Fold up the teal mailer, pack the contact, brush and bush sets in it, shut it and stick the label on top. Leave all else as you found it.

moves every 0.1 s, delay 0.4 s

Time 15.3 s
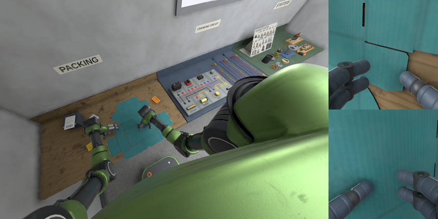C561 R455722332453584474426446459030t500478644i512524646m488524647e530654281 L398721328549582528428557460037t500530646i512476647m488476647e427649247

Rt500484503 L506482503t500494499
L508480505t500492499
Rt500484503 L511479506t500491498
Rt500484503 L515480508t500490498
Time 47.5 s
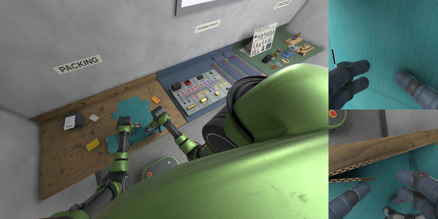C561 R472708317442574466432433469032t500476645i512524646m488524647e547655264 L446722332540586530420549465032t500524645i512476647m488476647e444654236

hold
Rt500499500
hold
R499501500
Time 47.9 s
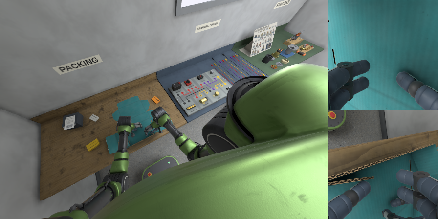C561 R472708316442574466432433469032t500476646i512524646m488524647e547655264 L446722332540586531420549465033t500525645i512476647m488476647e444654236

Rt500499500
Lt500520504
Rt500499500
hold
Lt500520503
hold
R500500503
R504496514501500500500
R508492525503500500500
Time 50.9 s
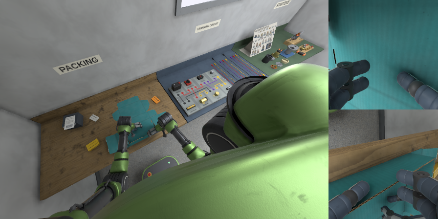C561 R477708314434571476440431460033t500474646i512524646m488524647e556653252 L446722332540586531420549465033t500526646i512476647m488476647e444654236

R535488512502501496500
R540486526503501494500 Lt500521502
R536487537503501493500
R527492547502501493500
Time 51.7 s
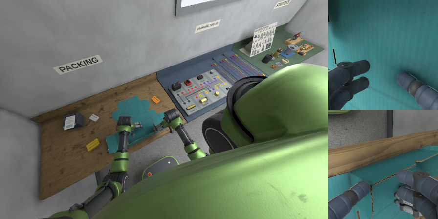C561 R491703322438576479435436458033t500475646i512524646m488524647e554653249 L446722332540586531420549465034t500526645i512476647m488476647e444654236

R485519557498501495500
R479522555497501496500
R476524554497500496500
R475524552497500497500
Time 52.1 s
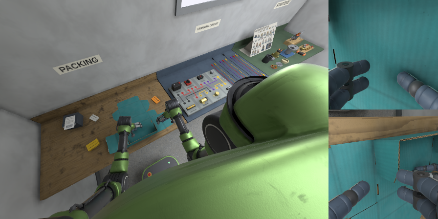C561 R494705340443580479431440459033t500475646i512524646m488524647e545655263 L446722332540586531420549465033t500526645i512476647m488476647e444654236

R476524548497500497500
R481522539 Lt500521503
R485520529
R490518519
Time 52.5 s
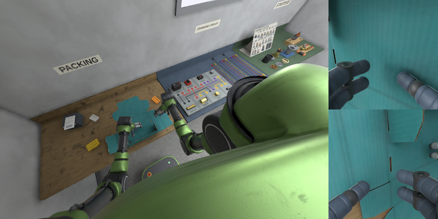C561 R488712358447581476429442461033t500475646i512524646m488524647e538654282 L446722332540586531420549465033t500526645i512476647m488476647e444654236

R493516513
R496511507
hold
Rt500499500
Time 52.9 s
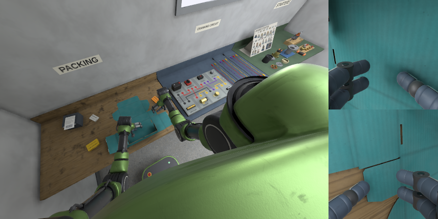C561 R482719371448581473428442463033t500475646i512524646m488524647e531649299 L446722332540586530420549465033t500525645i512476647m488476647e444654236

hold
Rt500497500
Rt500496501
R497501499
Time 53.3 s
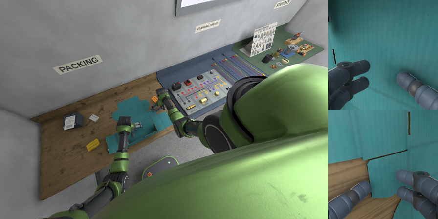C561 R481723374448582474427442463031t500477645i512524646m488524647e529647304 L446722332540586530420549465033t500526645i512476647m488476647e444654236

R493500496t500495501
R490500494
R487501492t500495501
R489500493
R492499494
R494498495499500500500t500499501
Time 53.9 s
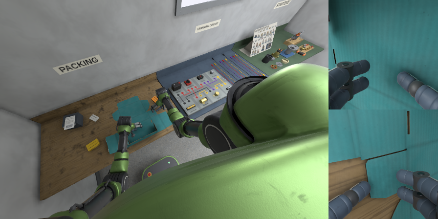C561 R480722374449582474427442463032t500475645i512524646m488524647e528647304 L446722332540586531420549465033t500526645i512476647m488476647e444654236

R495496496t500501501
R495493496t500503501
R495489496t500505500
R494485495t500508499
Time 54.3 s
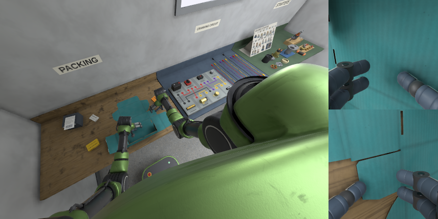C561 R478722373449582475427443462037t500470646i512524646m488524647e527648303 L445722332540587530420549465034t500526646i512476647m488476647e443654236

R493482495t500511498
R490481493t500512498
R487480492t500514498 Lt500520503
R484480490t500514497
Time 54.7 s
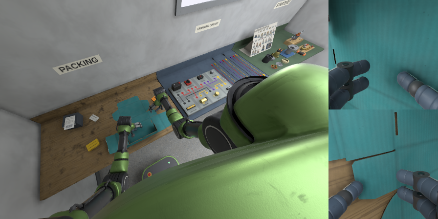C561 R477719372450582474426443463041t500466647i512524646m488524647e527648302 L446722332540587530420549465033t500526646i512476647m488476647e444654236

R481481488t500515497
R478484485t500513497
R475489484t500510498
R473493483t500504500 Lt500518502
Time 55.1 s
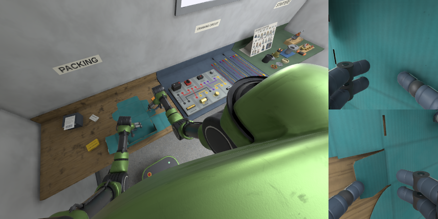C561 R475713371450583475426444463039t500469647i512524646m488524647e527648301 L445722332540587530420549465034t500526646i512476647m488476647e443654236

R473497483t500498501
R473501483t500494503
R474505484t500491503
R475509485t500488504
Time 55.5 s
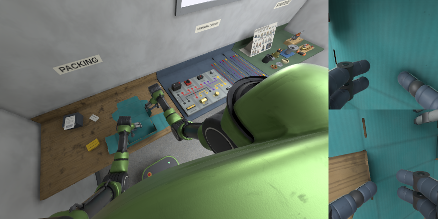C561 R469707368450583475427444462022t500485642i512524646m488524647e526648300 L445722332539587530420549465034t500527646i512476647m488476647e444654236

R477513485t500486504
R479517487t500483505
R481519488t500481505 Lt500518503
R485521490t500478505
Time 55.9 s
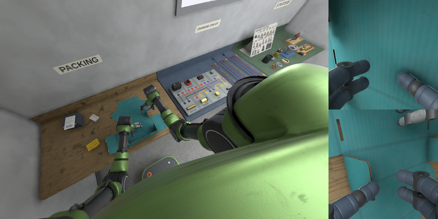C561 R460706364449582474427443463021t500487642i512524646m488524647e523648300 L446722332540587531420549465034t500526646i512476647m488476647e444654236

R486519492
R490516494t500494500
R494510496t500499500
Rt500502499
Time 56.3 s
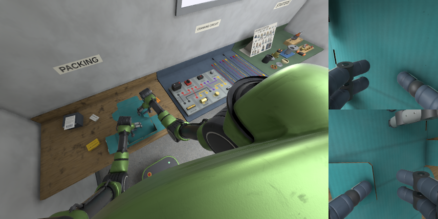C561 R454711360449582474427443463034t500473646i512524646m488524647e521648299 L446722332540587531420549465034t500526646i512476647m488476647e444654236

Rt500504499
Rt500505499
Rt500506499 Lt500518502
Rt500506499
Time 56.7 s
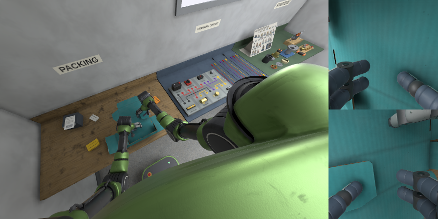C561 R450716358449582474427443463042t500465647i512524646m488524647e519647299 L445722332540587530420549465034t500526646i512476647m488476647e444654236

Rt500505500
Rt500504500
hold
R504495502
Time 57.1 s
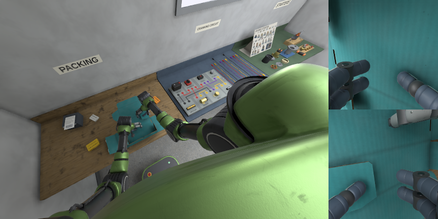C561 R450716358449582474427443463036t500471646i512524646m488524647e519647299 L445722332540587530420549465034t500526646i512476647m488476647e444654236

R510486506 Lt500517503
R518479511501500500500
R523476513502500499500
R526479516505500496500t500499500
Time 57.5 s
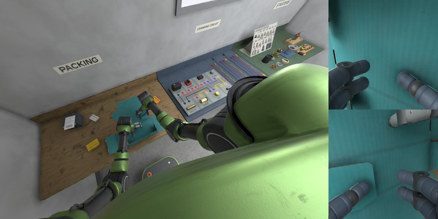C561 R450716358449582474427443463032t500476646i512524646m488524647e519647299 L446722332540587530420549465034t500526645i512476647m488476647e444654236

R528484517509500492500
R524492519509499487500
R516500520506499482500
R507507521502499478500
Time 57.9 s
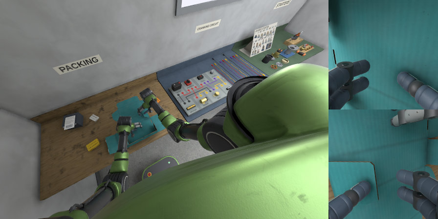C561 R456709361449583475427444462031t500476646i512524646m488524647e521648299 L446722332540587530420549465033t500526645i512476647m488476647e444654236

R502511521500500476500
R501510517500500480500
hold
hold
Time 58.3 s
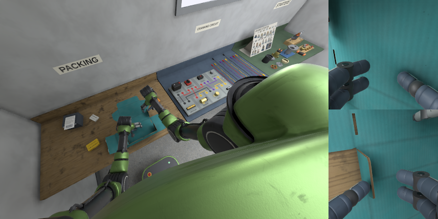C561 R463707368462591482420458457032t500475646i512524646m488524647e521648299 L445722332540587531420549465034t500526646i512476647m488476647e444654236

hold
R500500500500500499500
hold
hold
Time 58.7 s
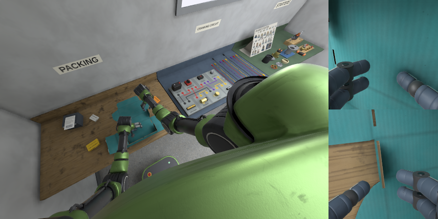C561 R465710372481596481413475458032t500475646i512524646m488524647e513641308 L446722332540587530420549465033t500525645i512476647m488476647e445654235

hold
R499506498t500503500i500497500m500497500
R499512497t500506498i500496499m500496499
R498517496500499500500t500503500i500497500m500497500
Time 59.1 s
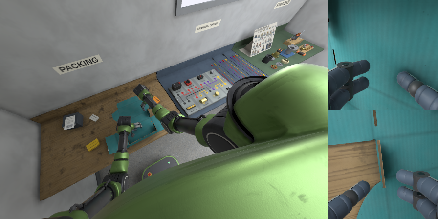C561 R464710373482597481413476458032t500475646i512524646m488524647e512641308 L445722332540587530420549465033t500526646i512476647m488476647e444654236

R498518496t500504500i500496500m500496500
R498513497t500510497i500492498m500492498
Rt500502500i500498500m500498500
Rt500508497i500494498m500494498
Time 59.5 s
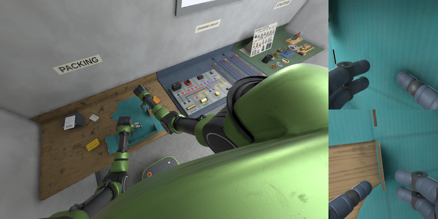C561 R464713372482597481413476458026t500479645i512522646m488522646e512641308 L446722332540587530420549465033t500526646i512476647m488476647e444654236

Rt500512495i500490497m500490497
Rt500499501i500501501m500501501
Rt500504499i500496499m500496499
Rt500509496i500492497m500491497
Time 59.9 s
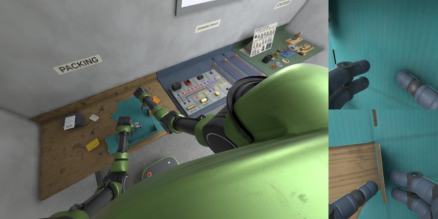C561 R464717371483597481413476457016t500484644i512517645m488517645e511640309 L446722332540587530420549465033t500526646i512476647m488476647e444654236

Rt500511496i500491497m500491497
Rt500514493i500488495m500488495
Rt500514492i500488495m500488494 L502509498
Rt500519488i500484492m500483492 L502510498
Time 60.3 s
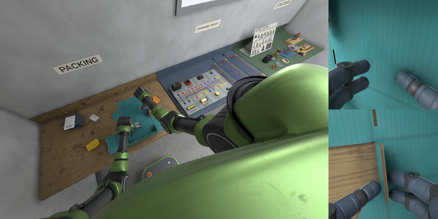C561 R464717371483597481413476457007t500489643i512513645m488513645e511640309 L446722332540587530420549465033t500526646i512476647m488476647e444654236

Rt500519488i500483492 L502511498
Rt500520488i500482491m500482491
Ri500482492
hold
hold
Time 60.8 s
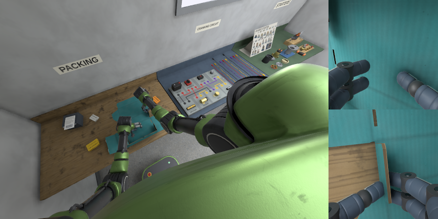C561 R464717371483597481413476457000t500494640i512508643m488508643e511640309 L446722332540587531420549465033t500525646i512476647m488476647e444654236

hold
Lt500519503
R501500500
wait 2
R503495495509500505500 Lt500520503
R506491489517500509500
R509488483524500513500
R510488479526500514500
R511491477526500513500
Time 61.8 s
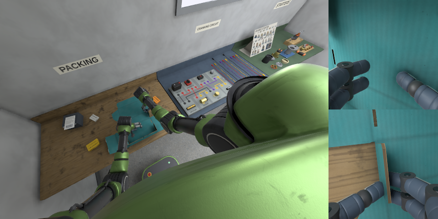C561 R464717371483597481413476457000t500494640i512508644m488508643e511640309 L445722332539587530420549465032t500525645i512476647m488476647e444654236

R511494476524500511500 L502510498t500521503
R511496476517501508500i500482490m500482491
R511499476511501504500
R511501476506501501500
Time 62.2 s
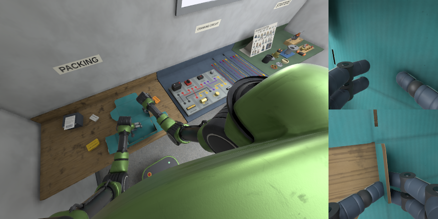C561 R465714368472596503416476452000t500494640i512508644m488508643e523650293 L445722332539587530420549465032t500525645i512476647m488476647e444654236

R511503476
R511505476502500499500 Lt500522503
R512507477502501499500
R512509478502501499500
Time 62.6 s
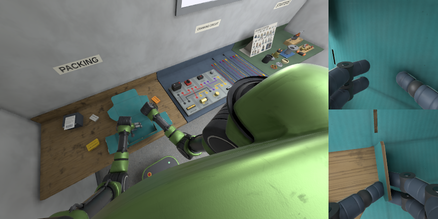C561 R468711362462589525418479447000t500494640i512508644m488508643e535655277 L445722332539587530420549465032t500525645i512476647m488476647e444654236

R511511479502500500500t500520489i500481489
R511513480501500500500
R510514481501500500500 Lt500523503
R508512486
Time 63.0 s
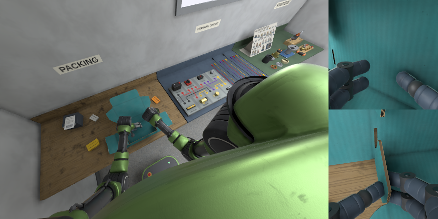C561 R471711355462588529417482447000t500495640i512508644m488508643e541656271 L445722332539587530420549465032t500525645i512476647m488476647e444654236

hold
hold
hold
hold
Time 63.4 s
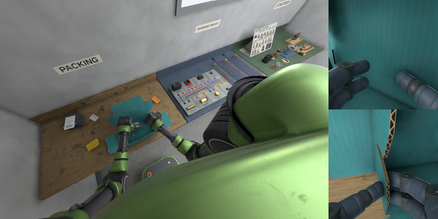C561 R474714349462586533417483447000t500495641i512508644m488508643e546656266 L445722332539587530420549465032t500525645i512476647m488476647e444654236

L503490493505500501500t500523503
L503471487510500503500
Rt500519489i500480489m500482492 L499455480513500504500t500521502
L493447477514500504500t500506499i500498500m500498500
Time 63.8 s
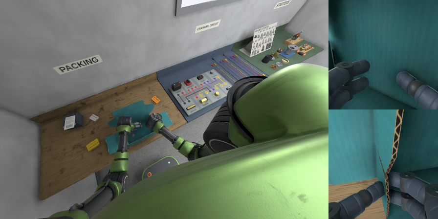C561 R475715348461586533417483447000t500495641i512508644m488508643e548655265 L445722332539587530420549465033t500525645i512476647m488476647e444654236

L483451472511501501500t500487498
L473458468507501498500t500503498i500499499m500499499
L463467465504502495500t500495498i500508497m500508497
L457475464502502494500i500497500m500497500
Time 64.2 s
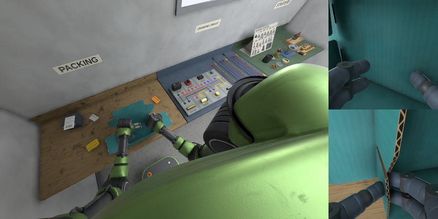C561 R475715347461586533417483447000t500495641i512508644m488509643e548655264 L446715329537585537419549469053t500545648i512476647m488476647e445655227

Ri500479488 L452485465501502494500t500489499i500495501m500495501
L449493466501501494500t500499499
L447500467501501494500t500496499i500499500m500499500
L445504468501501493500t500498500i500496500m500496500
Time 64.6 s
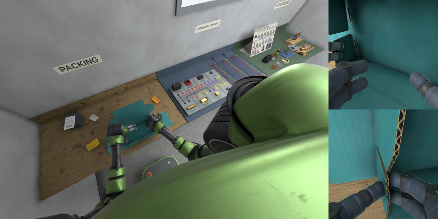C561 R475715347461586533417483447000t500495641i512508644m488508644e548655265 L438701320538581545419552474051t500543647i512475646m488475646e446656215

L445506469501502493500
L445508470501502493500t500500501i500494500m500494500
L447513471501502493500t500501500
L451520473500501493500t500503500i500495500m500495500
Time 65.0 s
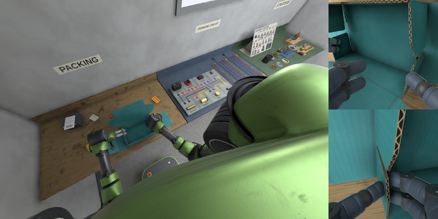C561 R475715347461586533417483447000t500495641i512508644m488508644e548655265 L422697309545577545423559477049t500537645i512472647m488471647e449655212

L458529477500501492500t500503500i500496500m500496500
L466536481501502491500t500504500i500496500m500496500
L477540487502502490500t500504500i500495500m500496500
L487539491504502490500
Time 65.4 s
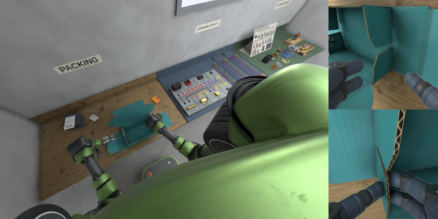C561 R475715347461586533417483447000t500495641i512508644m488508644e548655265 L404700300552572545427566479051t500535646i512467646m488467646e447656216

L494528495
Li500499500
Lm500499500
Ri500478487
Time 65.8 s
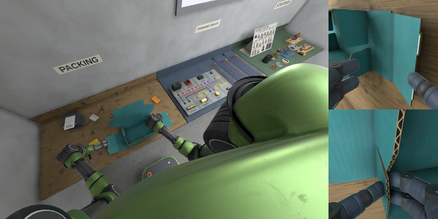C561 R475715347462586533417483447000t500495641i512508644m488508643e548655265 L392710293561566544435573481059t500539646i512463646m488463646e439655222

hold
hold
L503502501501501497500t500502500i500499500m500498500
L507503503502502495500t500504500i500496500m500496500
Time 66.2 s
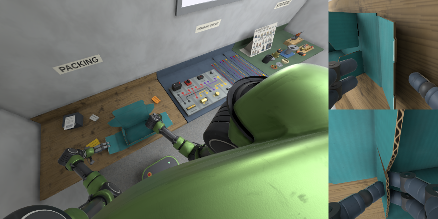C561 R475715347462586533417483447000t500495641i512508644m488508643e549655264 L390717292565561546439578484063t500540646i512460646m488461646e436655223

L514502507502502495500t500504500m500496500
L522498510t500504500i500496500m500496500
L526493512502501497500t500505500i500496500m500496500
L528488513502501496500t500506500
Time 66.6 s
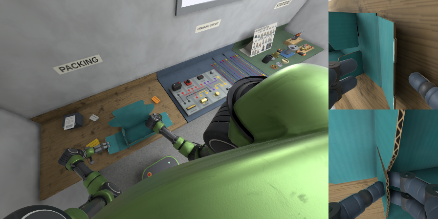C561 R475715347461586533417483447000t500495641i512508644m488508644e548655265 L390717292565560546439578484063t500540646i512460646m488461646e436655224

L525484512503501494500t500504500
L524482511504501493500t500501500
L523482510504501492500m500499500
Rt500518490i500478486 L523481511505501492500
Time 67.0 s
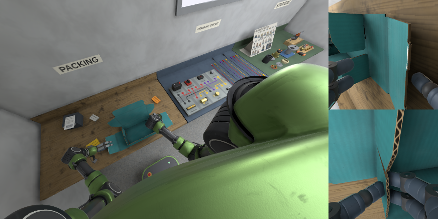C561 R475715347462586533417483447000t500495641i512508644m488508643e549655265 L396717295569557545443581487072t500545646i512456646m488456646e437655223

L522481511505502492500t500498500
L520480510505502491500
L518480508506503489500
Ri500476485m500485493 L516479507507503486500t500497500
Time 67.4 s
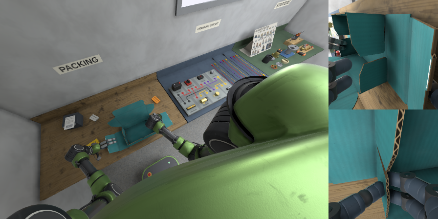C561 R475715347462586533417483447000t500495641i512508644m488508643e548655265 L404712299573550546448585490078t500549646i512454646m488454646e439655222

L514479507508503485500
L514481507509503484500
Rm500487494 L515484507509503484500t500497500
L516487508509503484500i500501500m500501500
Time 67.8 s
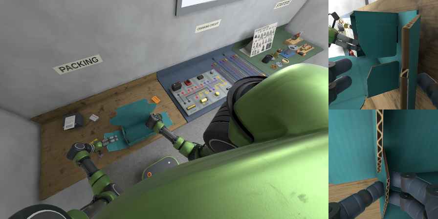C561 R475715347462586533417483447000t500494641i512509645m488506643e548655265 L410705302578540547457590496078t500549645i512454646m488454646e440655222

L517491508508503485500i500500501
L517495508506502487500t500498500
Rt500521488m500489496 L514505507504502491500t500490500i500506500m500506500
L510514505t500481499i500513499m500512500
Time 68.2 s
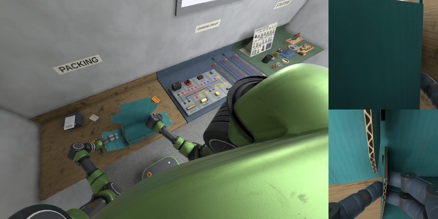C561 R476715347462586533417483447000t500494642i512509644m488506643e548655264 L415699305586522547473596505077t500548645i512454646m488454646e438655223

Rm500492497 L507520503500501500500t500469496i500521497m500520498
L507523503499500503500t500464493i500523496m500523496
L506517502499500504500t500501501i500494501m500494501
Rt500523487m500493497 Lm500487502
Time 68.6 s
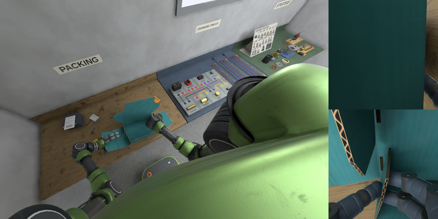C561 R476715347462586533416483448000t500492642i512510644m488503642e549655265 L420697307589506546487598512079t500550645i512455647m488455646e437655225

Lt500518503i500484502m500484502
Lt500512501
hold
hold
